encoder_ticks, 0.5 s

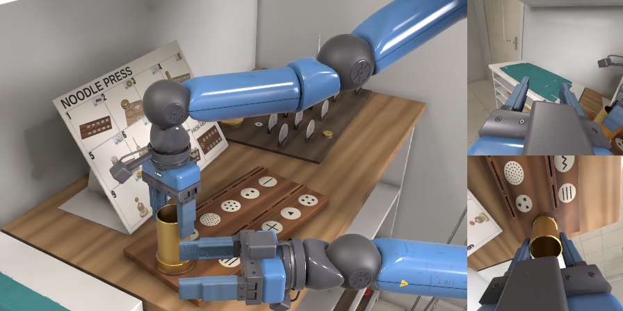R joints -34 56 36 0 -92 156, 613 141 112, 0 0 -100, -84 54 0, 57. L joints 15 -18 117 -4 -10 4, 532 336 191, 96 26 0, 26 -96 0, 63. Torso joints 727. Base. Camera 384 842 670, 15 -85 -50, -98 -18 1
1665,2688,2458,2050,1001,3824,57,2214,1848,3382,2007,1940,2089,63,727,0,0,2048

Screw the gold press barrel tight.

1664,2690,2452,2050,1003,3953,67,2214,1848,3382,2006,1940,2089,63,727,0,0,2048
